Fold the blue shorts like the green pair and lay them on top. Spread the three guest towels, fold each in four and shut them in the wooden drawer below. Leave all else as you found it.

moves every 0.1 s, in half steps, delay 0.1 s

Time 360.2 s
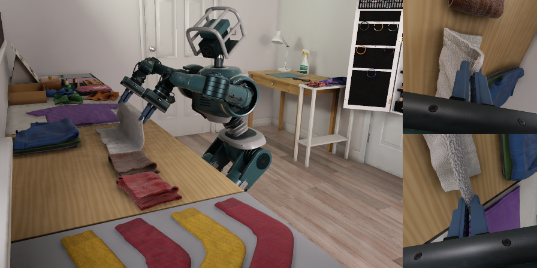C517 R400605692445579473428439466005e426568781 L437604613445579475428439466005e511559566

R528542516508502488500 L531542511504500486500
R526542515509502487500 L528542511506500487500e498510499
R526540515507500486500 L527540510507500486500e498510499
R526540515506500487500 L529540510505500484500e497508501
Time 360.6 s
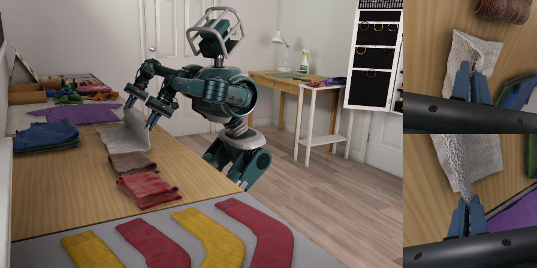C517 R405614694453585478423447463005e426570782 L442613616452585479423447463005e511562565

R526538515506500487500 L529538510504498486500e496510499
R528534516506502487500 L528534511504498486500
R528532516509502487500 L530532513504500486500
R529528517509500487500 L533528512507500486500
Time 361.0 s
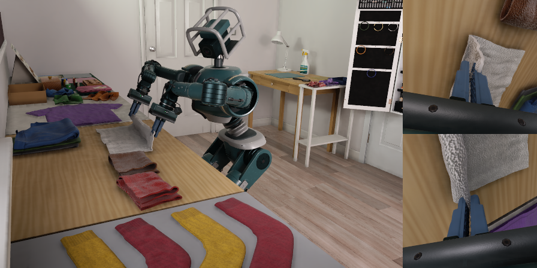C517 R411621697460590481419456462005e426572783 L448621619460590482419456461005e510564565

R531526515508500484500 L533526512508500484500
R529524517508500484500e502498501 L533524512507500483500
R531524518508500484500 L533524512507500483500
R532522516508500484500 L534522513507500483500
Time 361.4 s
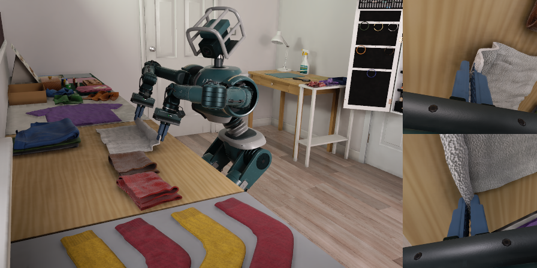C517 R417627700470594485415467459005e426573783 L455627622470595487415467460005e510567564

R532520516508500484500 L534518513505500484500
R534518518508500484500 L534518513505500484500
R532514516508500484500 L533516512507498483500
R518508512 L522508507
